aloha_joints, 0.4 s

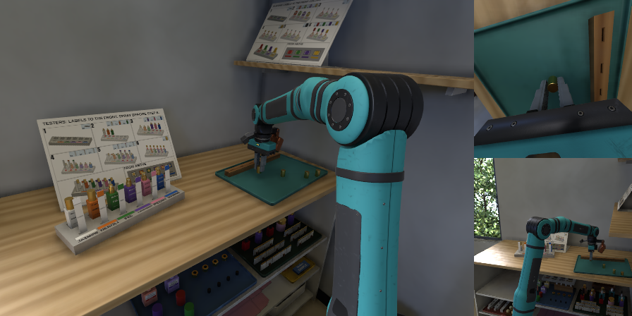R joints 8 11 97 0 71 58, 749 -98 58, 0 0 -100, 91 41 0, 19. Camera -93 339 488, 86 -34 -38, -35 -94 5
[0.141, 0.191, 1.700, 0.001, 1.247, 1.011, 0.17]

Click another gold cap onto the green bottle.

[0.014, 0.132, 1.654, 0.000, 1.351, 1.111, 0.00]
